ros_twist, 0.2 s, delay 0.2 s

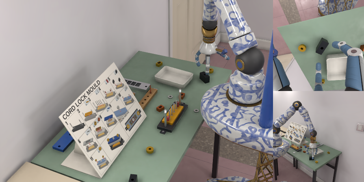R 329 -299 78, 0 0 -100, 66 75 0, 129, tips 0 -116 123, 44 25 147, -44 25 147. Base. Camera -243 1433 1209, 41 -71 -57, -88 -47 -5

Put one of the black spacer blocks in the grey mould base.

twist: {linear: {x: -0.003, y: -0.003, z: 0.000}, angular: {x: 0.00, y: 0.00, z: 0.00}}
gripper: {position: 0.130}
thumb: {thumb_x: 0.000, thumb_y: 0.000, thumb_z: 0.000}
index: {index_x: 0.000, index_y: 0.000, index_z: 0.000}
middle: {middle_x: 0.000, middle_y: 0.000, middle_z: 0.000}
cmd_vel: {linear: {x: 0.000, y: 0.000}, angular: {z: 0.00}}
